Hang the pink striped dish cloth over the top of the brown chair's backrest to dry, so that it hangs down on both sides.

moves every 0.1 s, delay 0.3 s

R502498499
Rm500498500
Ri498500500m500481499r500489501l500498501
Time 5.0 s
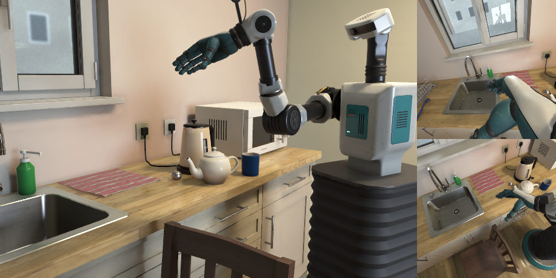C511 R487502508440564452435496576096t515488623i521606624m504606625r487607622l472604602e557543545

Ri496500500m500456485r500458494l502476507
Ri495500500m502444462r502436467l506446496
Rm502457456r503448447l507438468
Ri498500500m502481467r502476454l504461454
Rr501496475l501488464
Rm500499493l500500483
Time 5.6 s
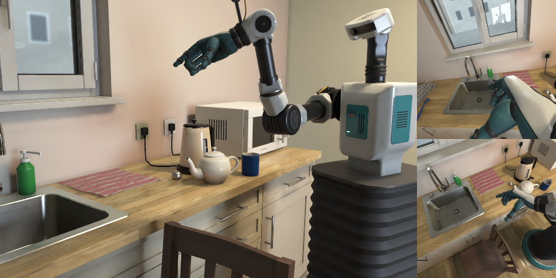C511 R487502508440564452435496576076t515488623i517605624m505554601r488552605l476565606e557542545

Rt500501500i499499500m500500496r500500496l501500495
R498501502500501501500t500511501i499489501l501500496
R493505506501502502500t500512501l501500498
R483513513502504503500t500515501i500485501
R473521520502506504500t500513500i500487500
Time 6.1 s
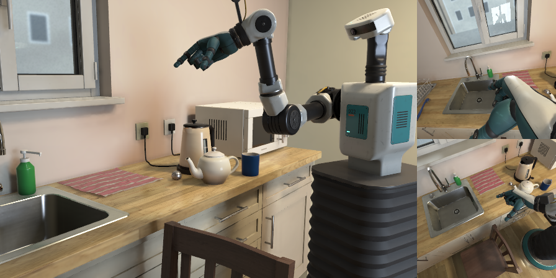C511 R487502508440564452435496576070t515489623i515604624m506544575r490540567l478539561e557542545

R466527526503507506500t500513500i500487500
R463530530503508507500t500503500i500499500
R463531531504509508500t500512500i501490500m500500498r500500499l500500499
R465532532504509509500t500504500i500496500m500500499r500500501l500501500
R467533532505508509500l500500501
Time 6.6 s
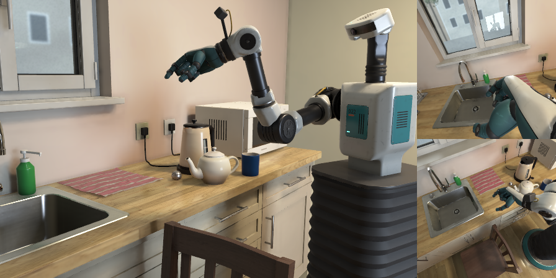C511 R474511517432562460442489581038t515510624i515582625m506544575r490540566l479539560e554550550

R468534533506508510500t500504499i500494499r500500501l501500500
R467534533506507510500t499500500i500501500m500500501l500499500
R467535533506507511500i500501500
R467535533507506512500t500498500
R468535532507505513500
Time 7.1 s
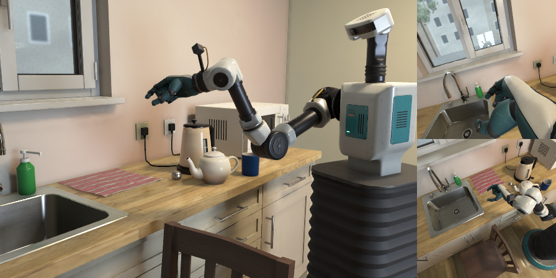C511 R456528534419553475457475587028t515517624i515576625m506544574r490540566l479539560e551565561

R467536532508504513500
R467535532508502514500
R466535532508500514500
R466535533509497513500
R465533534509494512500
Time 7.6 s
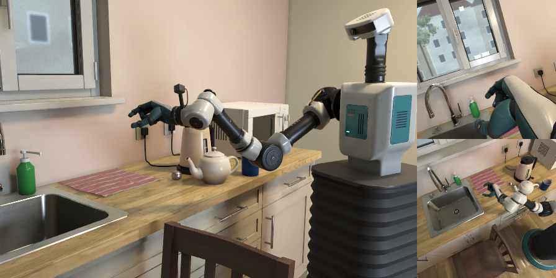C511 R438546551408537488472457586031t515515624i515578625m506544574r490540566l478539560e549577574

R464532536510492512500
R465529537509489510500
R466527538509486507500
R471522535507484502500
R479516529505485499500
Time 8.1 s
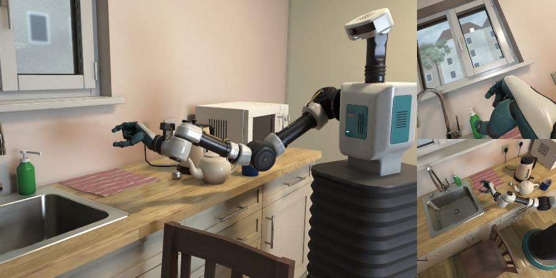C511 R419563567403519484476439575031t515515624i515578625m506544574r490540566l478539560e546581588

R485510525504487497500
R489508522503489495500
R493505519502490494500
R495504517501491494500
R497503517501492493500e493486506
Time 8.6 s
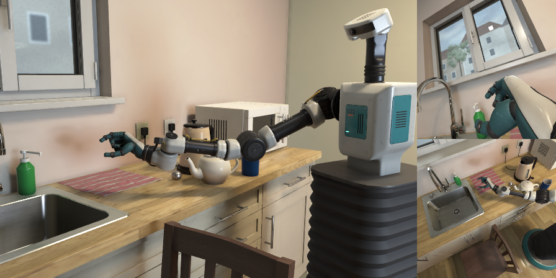C511 R407573582409520463460431561031t515515624i515578625m506544574r490540566l478539560e540573598

R497505519501492490500e492481505
R498503521501491486500e492478510
R501506524501491484500e493484513
R503504523500494483500e494487511
R504503521499497483500e495487508
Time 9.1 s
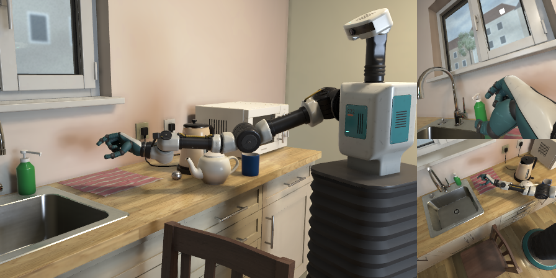C511 R403577590420533450442437552031t515515624i515578625m506544574r490540566l478539560e536566603

R506503519499499482500e496489506
R507503520500502481500e497491507
R509504521500505480500e498493505
R510505520500507481500
R512504519499510482500
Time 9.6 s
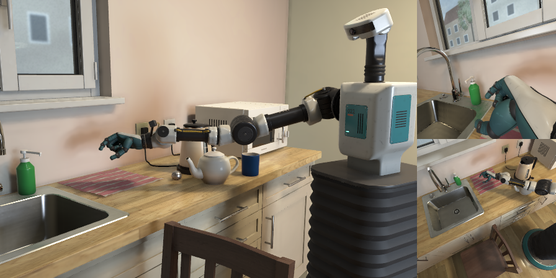C511 R404582601437554444423458547031t515515624i515578625m506544574r490540566l478539560e533560607

R513504517500512483500
R514506515500513484500
R514505513500514485500
R515506512500515486500
R515506511501516487500
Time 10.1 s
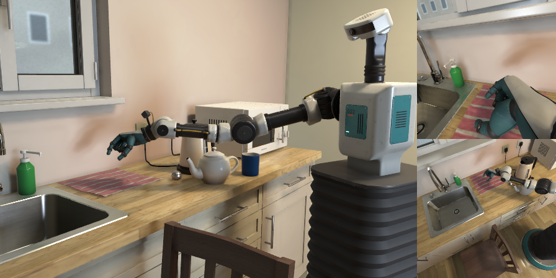C511 R408586611449572453421483559031t515515624i515578625m506544574r490540566l478539560e533559609

R516506509502517488500
R518506508502518489500
R519506508502518491500
R519504507503518492500
R518503506504517493500
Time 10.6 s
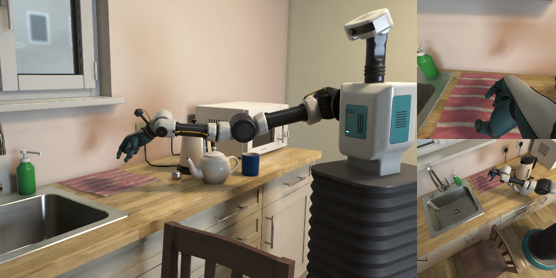C511 R414591618455583466438499579031t515515624i515578625m506544574r490540566l478539560e532557606

R516501505503515495500
R513499503502510497500
R509498502502506498500
R506498501501503499500
hold
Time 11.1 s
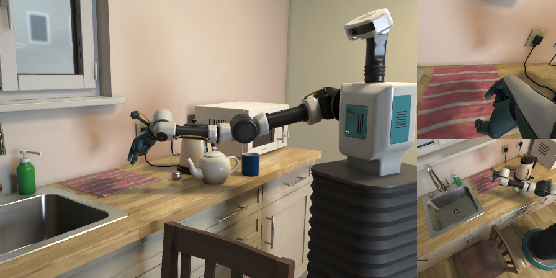C511 R422594622458589483463500593031t515515624i515578625m506544574r490540566l478539560e533558602

R503498499
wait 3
R503499500
R503504500e498503500
R502513500e498513500
R502523500e498524500
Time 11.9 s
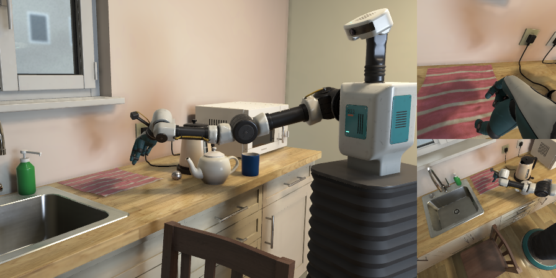C511 R423594622459590485466500594031t515515624i515578625m506544574r490540566l478539560e533558602

R502527500e498529501
R502521500501500500500e498528501
R503517499e498527501
R503516499500500500500e498527501
R503512500e497527502
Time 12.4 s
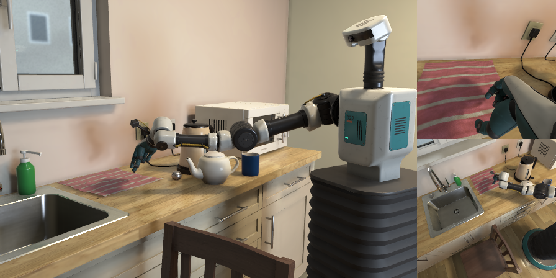C511 R423603622459590485466500594031t515515624i515578625m506544574r490540566l478539560e533566602

Re497521502
hold
hold
hold
hold
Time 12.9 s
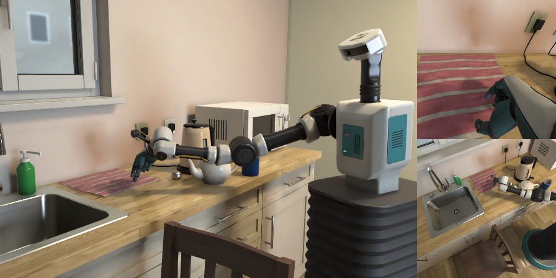C511 R423611622459590486466500594031t515515624i515578625m506544574r490540566l478539560e532581603

R502499499
R502500499
R502501499
R503503498
R503504498
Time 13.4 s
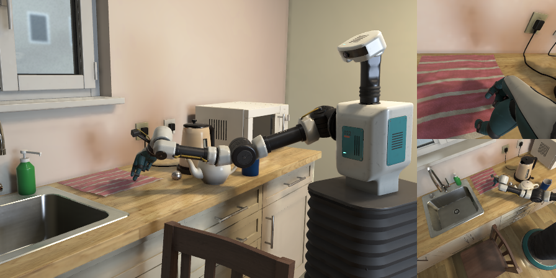C511 R423610622459590485466500594031t515515624i515578625m506544574r490540566l478539560e532581603

R503505498
R503505498
R503504498
R503504498
R503504499
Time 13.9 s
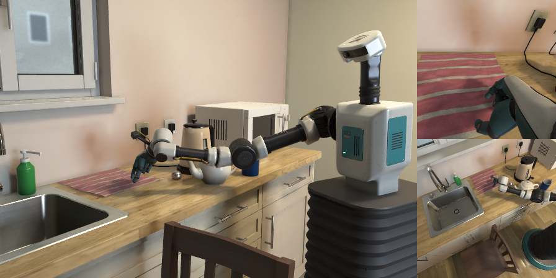C511 R423612622459590485466500594031t515515624i515578625m506544574r490540566l478539560e532582602

R503505499
R502504500
R502504500
R502504500
R502506500
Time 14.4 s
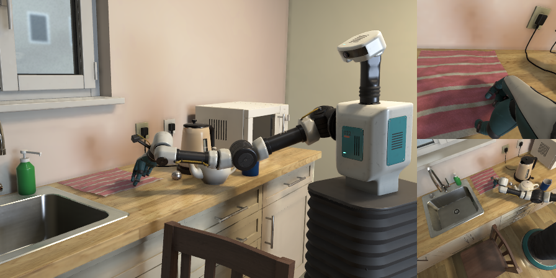C511 R424616621459590485466500594031t515515624i515578625m506544574r490540566l478539560e533583602

R502498500500500500500
hold
Rt499501501
hold
hold
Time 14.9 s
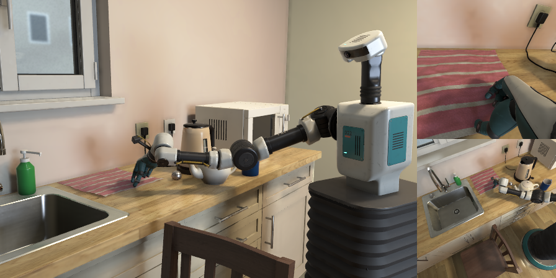C511 R424616621459590485466500594031t516515624i515578625m506544574r490540566l478539560e533583602

hold
R502500499
R502501499t499500500
R502502499
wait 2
Rt499505499i500495500
hold
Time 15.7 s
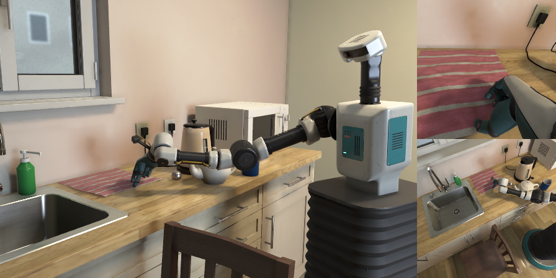C511 R424616621458590485466500594030t516516625i515578625m506544574r490540566l478539560e533583602

Rt499505500
R502501500i500496500
Rt499504500i500496500
Rt499505500i500496500
R502502500i500496500
Rt499505500i500496500
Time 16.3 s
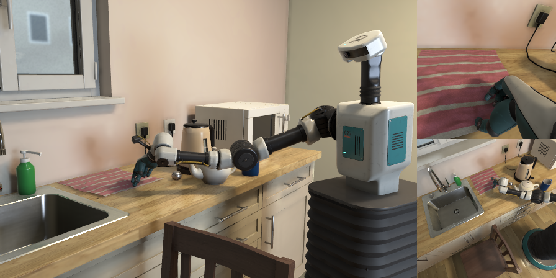C511 R424616621459590485466500594025t516519625i515573625m506544574r490540566l478539560e533583602

Rt499506500i500496500
Rt499506500i500496500
Rt499507499i500496500
Rt499508499i500495500
Ri500495500
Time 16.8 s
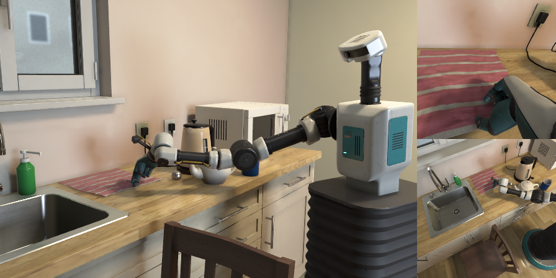C511 R424616621458590485466500594020t516521625i516568625m506544574r490540566l478539560e533583602

Ri500495500
Rt498504500i500495500
Rt498504500i500494500
Rt499504500i500493500
Rt499505500i501493500
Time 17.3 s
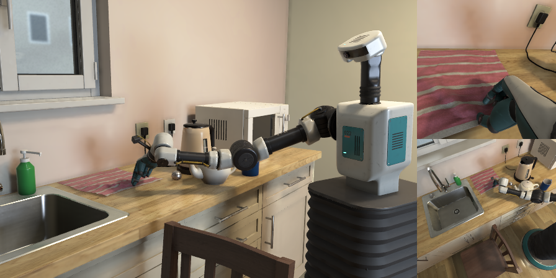C511 R424616622458590485466500594010t516528624i516563626m506544574r490540566l478539560e533583602

Rt499505500i501493500
Rt499505500i501492499
Rt499506499i501492498
Rt499506499i501494498
Rt499506500
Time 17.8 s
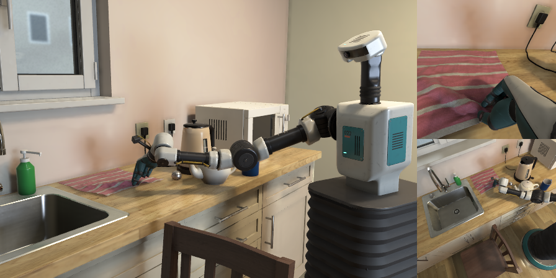C511 R424616621458590485466500594001t516533625i517555626m506544574r490540566l478539560e533584602

Rt499504499
Rt499510497i501491497m500500499r500500499l501501499
Rt501519493i503483492m500500497r500500497l501501497
Rt501525490i504478489
Rm500500497r500500497
Rm500500497r500500497l500500498
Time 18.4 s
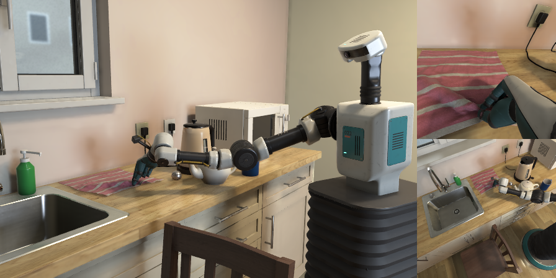C511 R424616621458590485466500594000t516534625i517548625m506544574r490540566l479539559e533583602

Rm500500497l501500498
R502501500m500500497r500500497l501500498
Rm500500497r500500497l500501498
Rm500500497l500500498
Rm500500497r500501497l500500498
Rm500500497l500501498
Rm501500497
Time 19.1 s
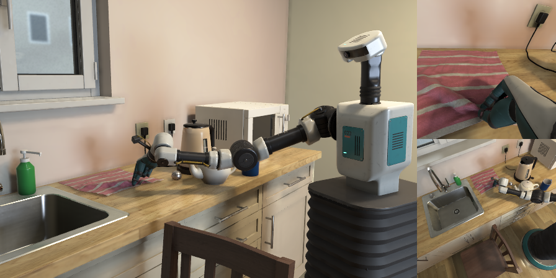C511 R424616621458590485466500594000t516535625i517548625m506544567r490540560l479540554e533583602

R501498497500500500500m500501498r500501499
R501494493499500501500l500501499
R500485486498499501500r499501499
R499475480498498502500t501521492i504480490r499501499
R499464473497496502500t500515495i502487494
R500459468496496502500t500513496i502489495r500501499
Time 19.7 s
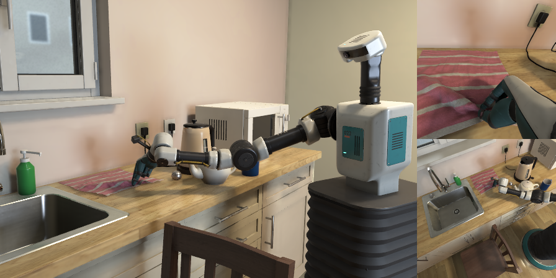C511 R423616620458590484466501594000t516535625i517548625m506545563r490541557l478541552e533583602

R500454465495495503500r500501499
R501453464494494503500
R502453465494494503500
R504453466494494503500
R505454467494493504500t503511497
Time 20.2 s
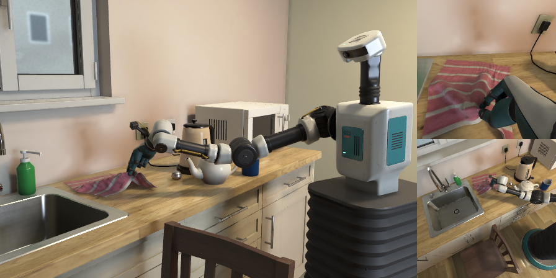C511 R422600607457587477461505592000t514536624i519548625m506545563r490543556l478542551e532579596

R506456469494493504500
R505466476496494503500
R504476484497496502500
R503488492
hold
